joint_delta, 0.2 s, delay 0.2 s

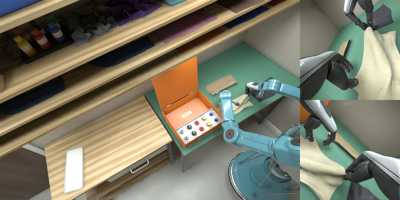R joints 25 12 -40 100 -3 -81 45, 483 -99 69, -1 0 -100, 100 -6 -1, 0, tips 14 38 125, 21 52 126, 2 48 126. L joints 44 14 -50 66 47 -51 -16, 544 58 30, 0 1 -100, -67 75 1, 32, tips 15 -24 124, 21 -71 125, 4 -71 125. Torso joints 367. Base. Camera 115 719 1178, 54 -14 -83, -47 -87 -16

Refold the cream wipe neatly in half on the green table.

R500500500500500500500501t504529488i498481492m503490494 L500494498477515512472501t500500500i500500500m500500500 B500500500
